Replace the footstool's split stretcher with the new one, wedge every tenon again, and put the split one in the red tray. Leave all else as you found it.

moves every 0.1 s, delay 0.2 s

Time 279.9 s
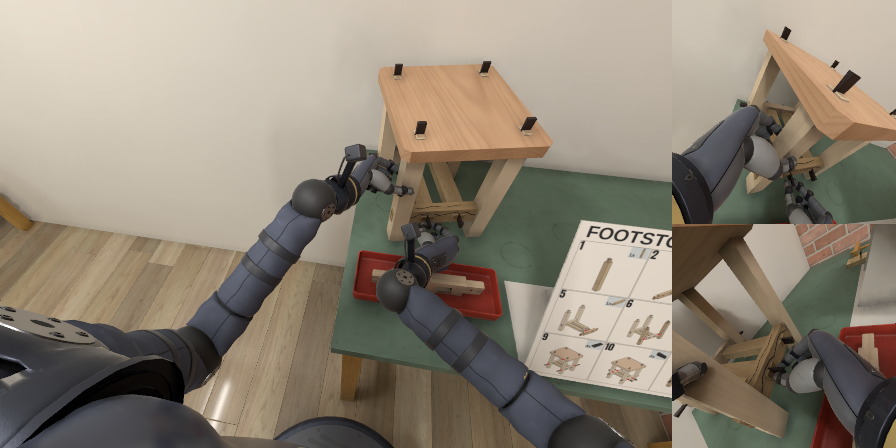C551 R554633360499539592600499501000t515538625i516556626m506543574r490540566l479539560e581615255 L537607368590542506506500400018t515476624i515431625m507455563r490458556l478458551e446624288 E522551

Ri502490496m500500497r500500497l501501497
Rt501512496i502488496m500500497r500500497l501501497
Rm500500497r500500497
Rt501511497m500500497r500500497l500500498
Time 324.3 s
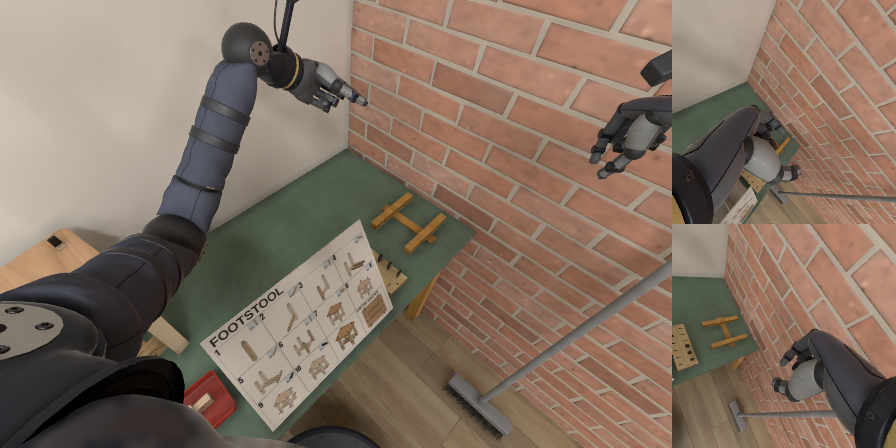C551 R607578347492600497520505598010t515529624i515565626m506544574r490540566l479539559e620574261 L513576393588546488507462408037t515489625i515418625m506457574r490460566l479461559e439597323 E522551

R498498499500499500500 L498499498 B500500554
L498500500 B500500558
B500500563
B500500568
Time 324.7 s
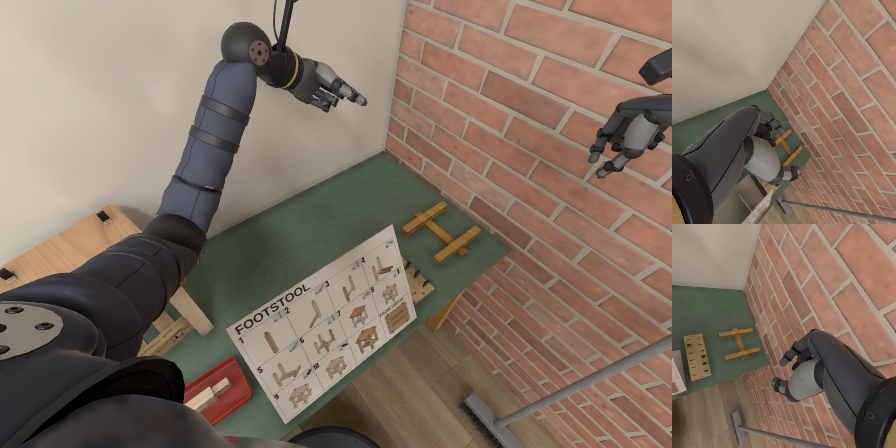C551 R606578348492600497519505598010t515529624i515565626m506544574r490540566l479539559e620574261 L513575393588546488507462408037t515489625i515418625m506457574r490460566l479461559e439597323 E522551

R499500500 B500500572
B500500575
L498500499 B500500579
B500500582
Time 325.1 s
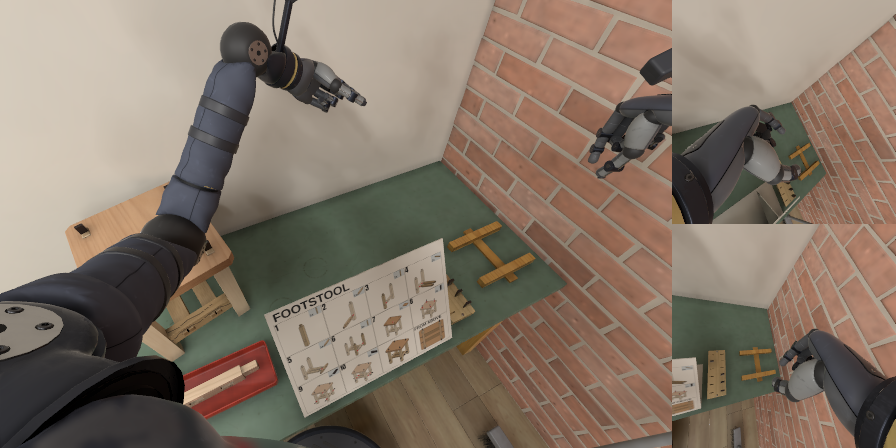C551 R606578348492600496519505598010t515529624i515565626m506544574r490540566l479539559e620574261 L512576393588546488507462408037t515489625i515418625m506457574r490460566l479461559e439597323 E522551

B500500584
B500500585
B500500586
B500500587
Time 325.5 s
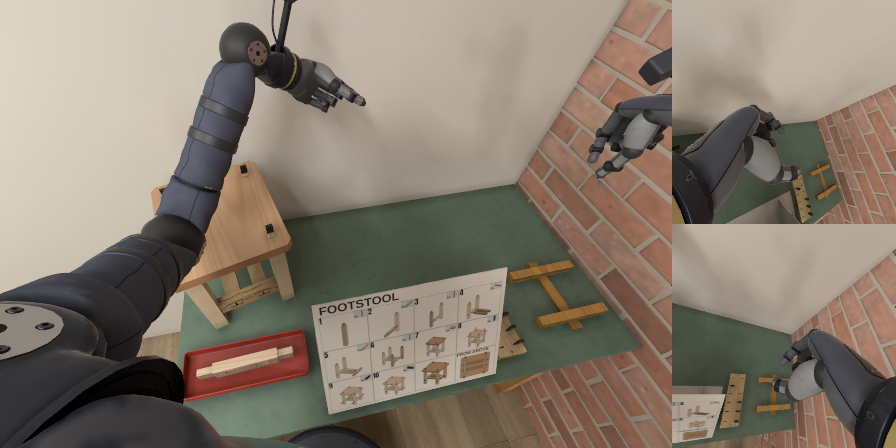C551 R606578348492600496519505598010t515529624i515565626m506544574r490540566l479539559e620574261 L512576393588546488507462408037t515489625i515418625m506457574r490460566l479461559e439597322 E522551

B500500587
B500500586
B500500584
B500500583
